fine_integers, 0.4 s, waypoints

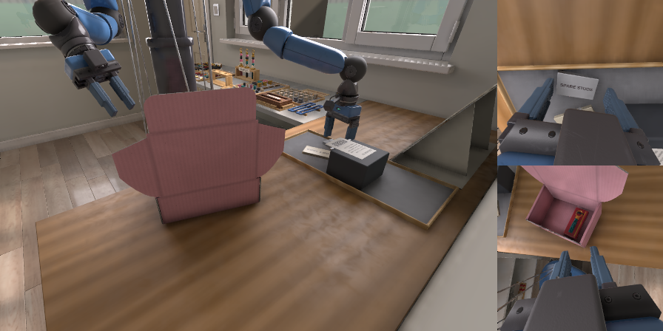R 380 -157 979, 46 42 -78, 57 -81 -10, 34. L 376 478 799, -1 0 -100, 99 14 -1, 84. Base. Camera 995 -58 1158, -80 28 -53, 33 95 0
38024,-15738,97862,-26101,-7788,-8538,3410,37629,47778,79912,-20561,-23686,145,8398,0,0,0

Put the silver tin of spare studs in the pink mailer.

38016,-15790,97883,-26102,-7789,-8539,3410,37635,47758,77943,-20581,-23678,53,8398,-1,17,3
